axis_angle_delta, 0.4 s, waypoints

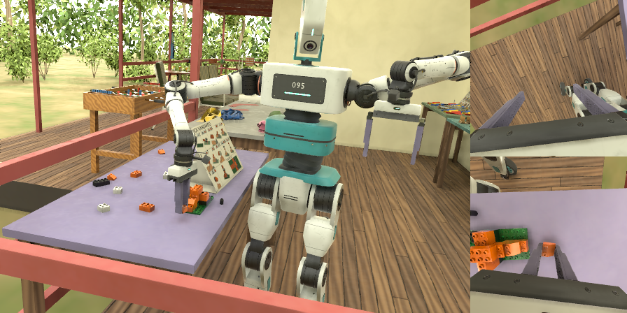R 467 -292 44, 1 0 -100, 100 2 1, 31. L 329 362 326, 0 0 -100, 0 -100 0, 128. Base. Camera 1623 412 618, -88 -39 -26, -42 91 7

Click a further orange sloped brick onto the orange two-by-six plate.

right position: -2.9 0.1 3.2; rotation: 0.01 0.01 -1.00 35.8; gripper: 0.0
left position: 0.0 0.0 0.0
base: 0.0 0.0 0.0
